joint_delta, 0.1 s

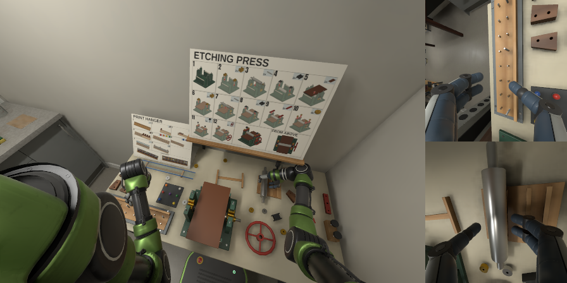R joints 10 19 65 55 -94 77, 581 -177 908, 5 26 -96, 2 -96 -26, 52, tips 0 -35 146, 12 34 147, -12 34 146. L joints 36 -11 124 0 -100 129, 280 448 1017, -47 28 -84, 85 -11 -51, 43, tips 0 31 145, 12 -30 146, -12 -30 146. Torso joints 774. Base. Camera 108 20 1775, 62 17 -77, 26 -97 0

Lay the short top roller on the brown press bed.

R467511485433531537501t500501500i500500500m500500500 L500500500500500500501t500500500i500500500m500500500 B500500500
